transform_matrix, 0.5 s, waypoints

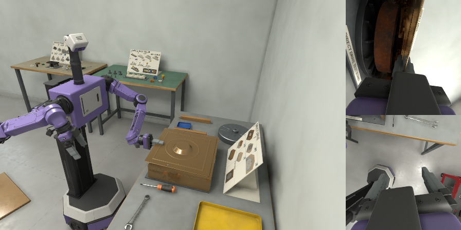R 375 -408 273, 34 16 -93, 42 -91 0, 94. L 626 14 99, 100 7 2, -2 0 100, 8. Base. Camera 1075 -1067 941, -29 83 -47, 94 35 3
right matrix: 0.842 0.417 0.343 0.375 0.386 -0.909 0.158 -0.408 0.377 0.000 -0.926 0.273; gripper: 0.094
left matrix: -0.074 -0.020 0.997 0.626 0.997 -0.001 0.074 0.014 0.000 1.000 0.020 0.099; gripper: 0.008
base: 0.000 0.000 0.000

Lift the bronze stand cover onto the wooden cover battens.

right matrix: 0.842 0.417 0.342 0.376 0.387 -0.909 0.157 -0.408 0.376 0.000 -0.927 0.273
left matrix: -0.074 -0.091 0.993 0.626 0.997 -0.003 0.074 0.054 -0.004 0.996 0.091 0.141; gripper: 0.000
base: 0.000 0.000 -0.001
